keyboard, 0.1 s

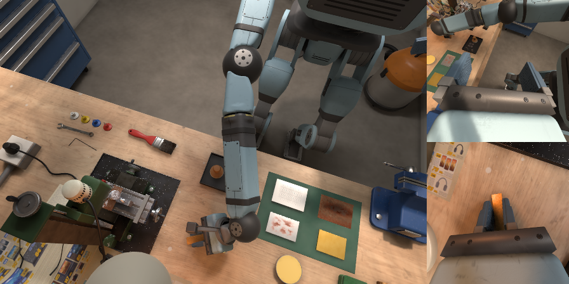R -36 741 33, -68 72 -13, -19 0 98, 19. L 437 378 347, -92 37 11, 13 1 99, 94. Camera 763, 1 91 41, 100 -1 0

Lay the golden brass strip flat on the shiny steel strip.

R> a3 r11 x19
